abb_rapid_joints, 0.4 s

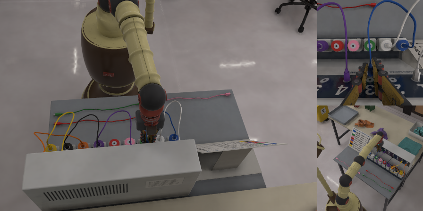R joints -21 29 46 23 0 82 6, 734 275 936, -1 -1 -100, -27 96 0, 12. Torso joints 92. Base. Camera 1243 291 1904, -57 1 -82, -10 99 8
MoveAbsJ [-21.4,29.1,46.1,22.8,-0.1,82.0,5.7], vmax, fine, tool0;
g_MoveTo 12.2;
Set_torso [92.2];
Set_base [0.0,0.0,0.0];

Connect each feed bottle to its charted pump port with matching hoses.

MoveAbsJ [-21.2,30.6,44.8,22.0,-0.1,82.5,5.6], vmax, fine, tool0;
g_MoveTo 0.1;
Set_base [-0.1,0.0,0.0];
